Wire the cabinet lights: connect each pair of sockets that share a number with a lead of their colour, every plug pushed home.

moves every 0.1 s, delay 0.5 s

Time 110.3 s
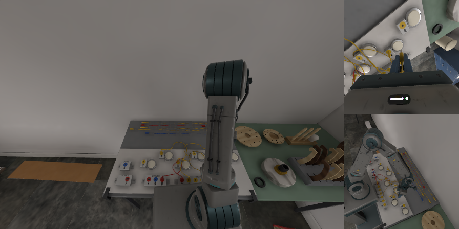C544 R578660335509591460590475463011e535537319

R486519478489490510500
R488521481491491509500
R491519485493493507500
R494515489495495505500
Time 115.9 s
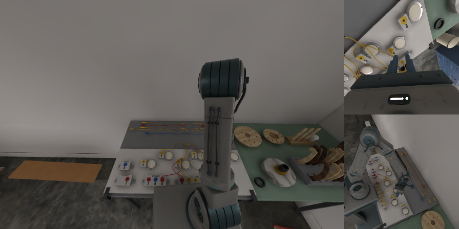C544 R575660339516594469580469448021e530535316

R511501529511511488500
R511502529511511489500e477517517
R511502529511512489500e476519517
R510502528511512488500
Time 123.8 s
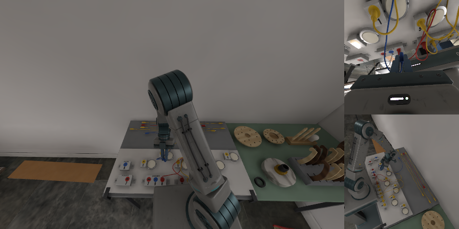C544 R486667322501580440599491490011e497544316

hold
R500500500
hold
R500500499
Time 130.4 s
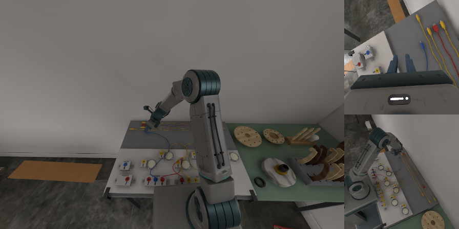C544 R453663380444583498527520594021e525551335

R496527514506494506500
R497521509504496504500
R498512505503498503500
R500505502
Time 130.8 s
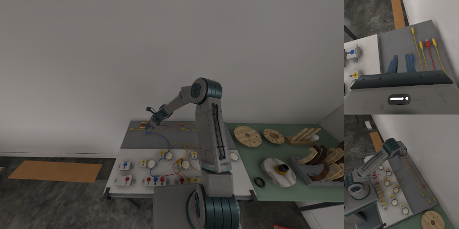C544 R450673391432573501510508599021e536568349

hold
hold
R500504500
R500509500
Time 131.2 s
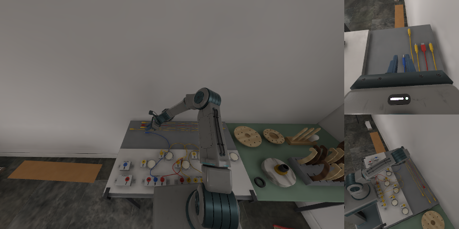C544 R448683396426567501501500600021e540581355

R499516501500501500500
R498520501
R499521501500501500500
R499517501
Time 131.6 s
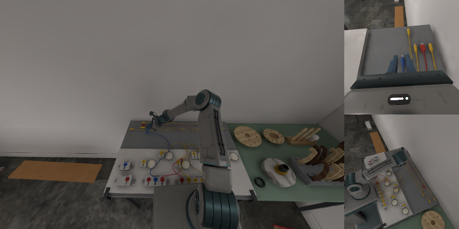C544 R448684396426567501501499600021e541582355

R500513500
R500510500
R500506500
R500504500
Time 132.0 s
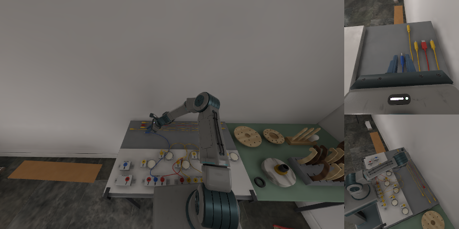C544 R448691397426567502502500600021e541589357

hold
hold
R500502500500500500480
hold
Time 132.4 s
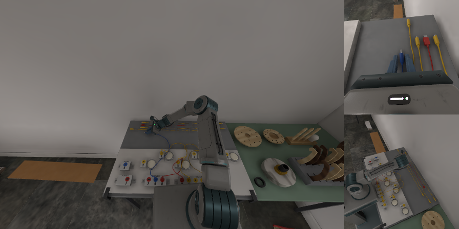C544 R448696397426567502503500600021e541593359

hold
R500502501500501499500
R500499501
R500494501
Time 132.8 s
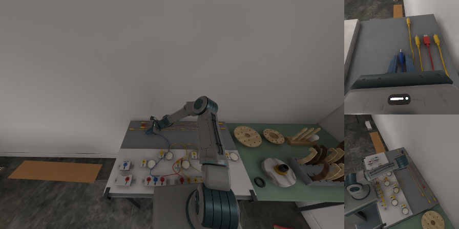C544 R447697397425567502503500600021e541593359

R499484499499501499500
R499473497497502498500
R498464494495505495500e478454484
R496458491492507492500e466443476
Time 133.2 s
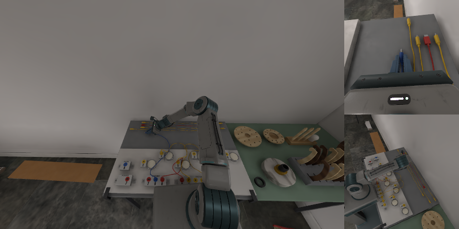C544 R447696397426567502503500600010e541593359

R494457489489509490500
R494460488488511489500
R493466485488512488500
R493471483488511488500
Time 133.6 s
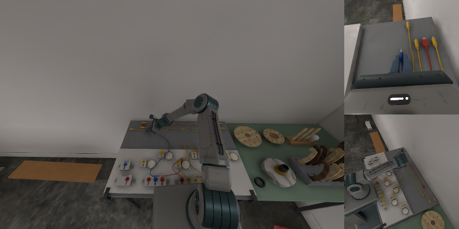C544 R447689396427569503506502600010e537581355

R492476482488511488500
R492480482488512489500
R492483480488512489500
R493486480488512488500
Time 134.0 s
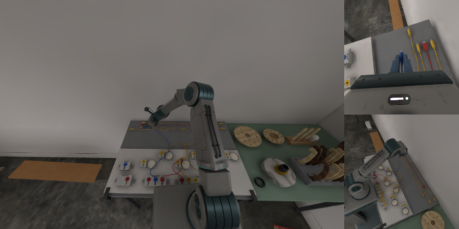C544 R445672392438578501521515597010e520560342

R492491480488512488500
R492496479487512488500
R492499479487511489500
R492500479488511489500
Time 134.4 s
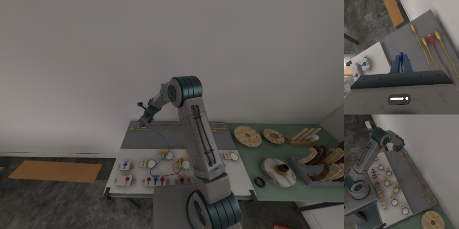C544 R442662385451587496540526588010e506551329

R492501479488512488500
R492501478488512488500
R492502478488512489500
R493502478488511489500
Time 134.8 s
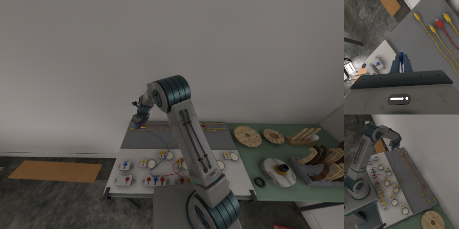C544 R439658376466593487559532574010e496550323

R493503479488511489500
R492503479488511489500
R492505478488512489500
R492506478488512489500
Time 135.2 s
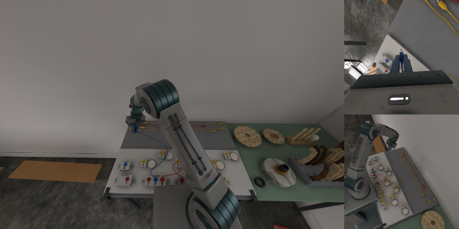C544 R435658367478595476575532557010e489553320

R493508477488511488500
R492510478488511489500
R492513478488511489500e484520502
R493515478488511489500e484521502
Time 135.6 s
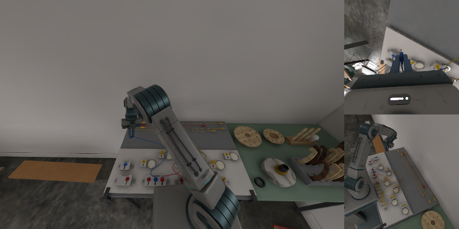C544 R432659358488592462588527539010e482557320

R493518480489511490500
R494520482490510491500
R495519486491508493500
R496515489494506495500
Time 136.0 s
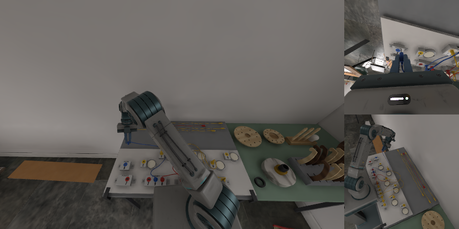C544 R429663348496586448597517519010e476565320

R498510494497503497500
hold
hold
R501499500500500500500
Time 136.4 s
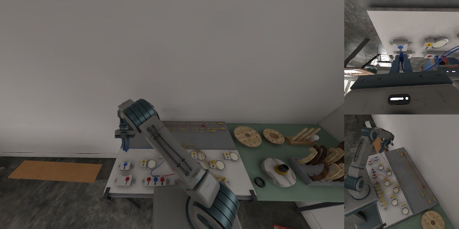C544 R426671340499577436600504503010e471573322

hold
R500500497
R500502493
R500504486
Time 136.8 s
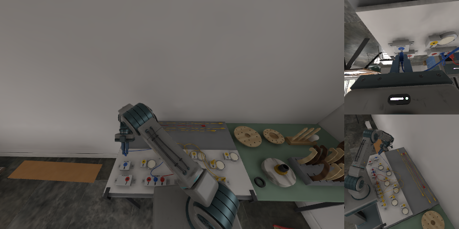C544 R425675338499574433600500499010e470576323

R499506480
R499507479
R499508483
R500508489
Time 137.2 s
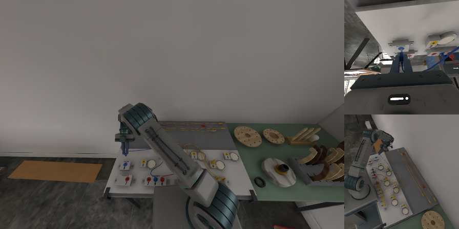C544 R425675337499574433600500499010e470575322

R500508494
R500507497
R500506499
R500507500
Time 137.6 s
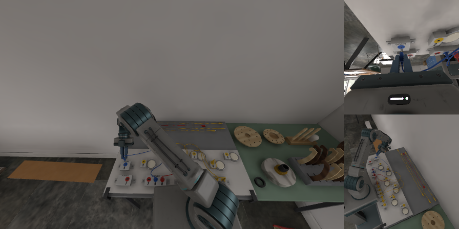C544 R425677330499574433600500499010e469573320

R500508500
R500510500
R500510500
R500511500
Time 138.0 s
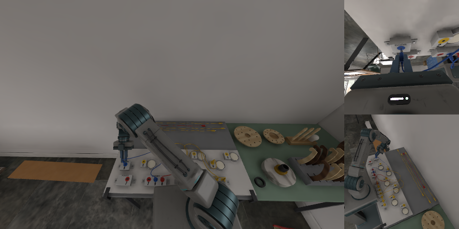C544 R425680327499574433600500499010e468574320

R500511500
R500509500
hold
hold
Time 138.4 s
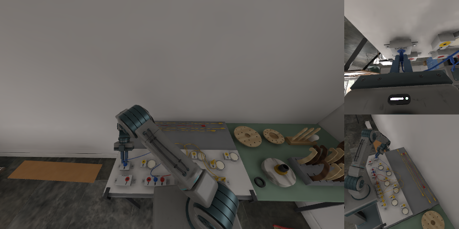C544 R425683327500574433600500499010e467577321

R500504500
R500499500
R500498500
hold
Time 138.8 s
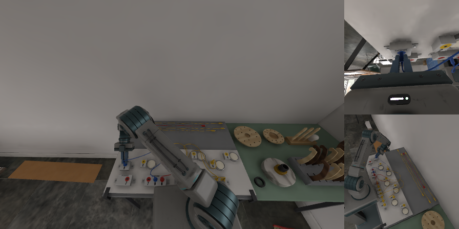C544 R424684328499573432600500499010e467578321

hold
R500498500500500500510
hold
hold
R501500501
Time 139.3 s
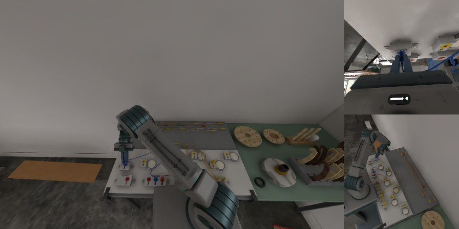C544 R425684327499574433600500499010e467576320

R501498503
R501493507
R500486512500500501500
R500480517501499502500
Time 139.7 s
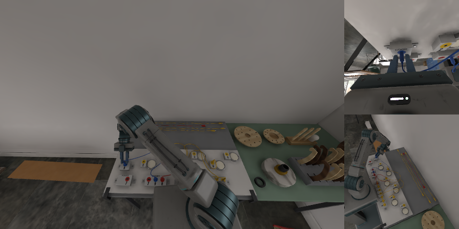C544 R425683327499574433600500499020e467576320

R500474518504496504500e505487496
R500471516507493506500
R498471513509491508500
R498475515510490510500
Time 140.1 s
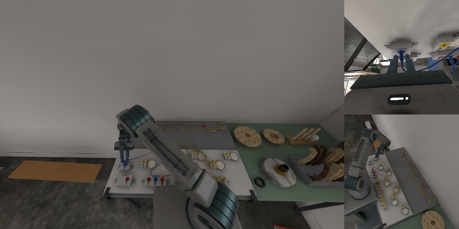C544 R425681329499574433600500499020e468575321

R497481518511489511500
R497486520512489511500
R496490522512489511500
R496493524512489511500
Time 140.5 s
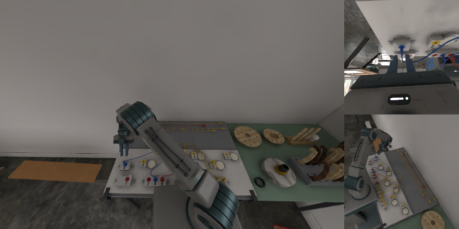C544 R425671336499579438600507506020e472568319

R496494525511489511500
R496494525511488511500
R496495525512488512500
R496496525512489512500
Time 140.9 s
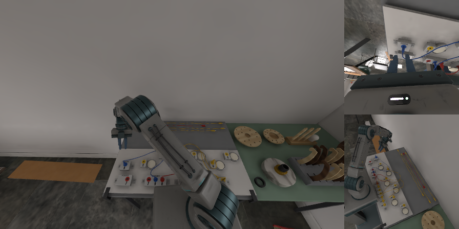C544 R423663344494587451595520524020e475561317

R496497526512489511500
R496497526512489511500
R496498526512489511500
R497498526511489511500
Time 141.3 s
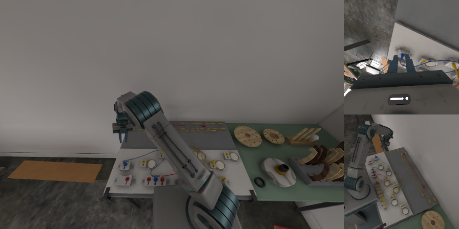C544 R421660354487592464585529543020e479559318

R496499526511489511500
R496501525512489511500
R496501525512489512500e511502511
R497501525512489512500
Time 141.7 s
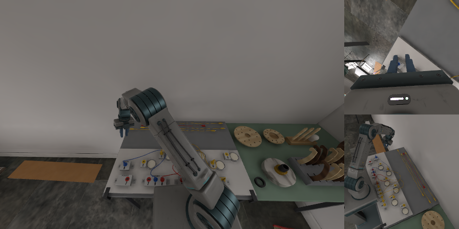C544 R420659365476594478572533561020e483557320

R497502526512489511500
R497503525511488511500
R496506525511488512500
R497511526512489512500
